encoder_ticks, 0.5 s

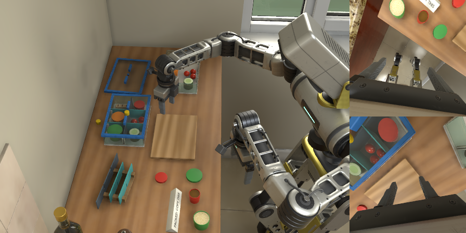R joints 78 58 -72 82 -98 97 68, 495 -370 87, 0 0 -100, -71 -70 0, 59. L joints 99 25 -83 112 102 -97 88, 353 48 171, 0 0 -100, 0 -100 0, 110. Torso joints 402. Base. Camera 760 838 1305, -16 -67 -72, -97 26 -2
2931,2702,1232,2980,936,3149,2827,59,3176,2338,1100,3326,3206,949,3049,110,402,0,0,2048

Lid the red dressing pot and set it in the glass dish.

2936,2504,1213,2915,899,3143,2956,59,3176,2338,1100,3326,3206,949,3049,110,402,0,0,2048
